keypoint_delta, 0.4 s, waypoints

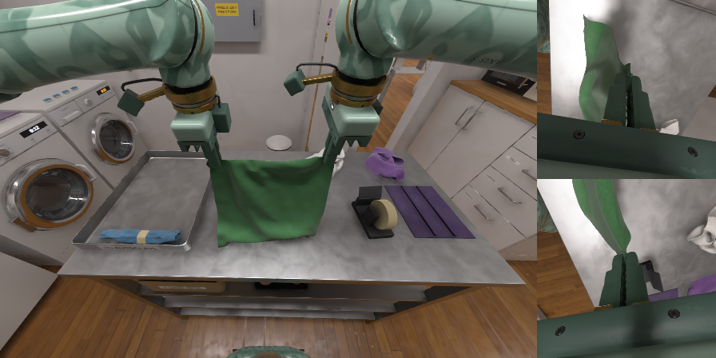R 121 218 282, 1 99 13, 0 -13 99, 2. L -109 229 285, 0 99 13, 0 -13 99, 4. Base. Head 0 45. Camera 477, 0 71 71, 100 0 0

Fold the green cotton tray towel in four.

R499540542500501497500500506 L501541542500499506500500497 E500500
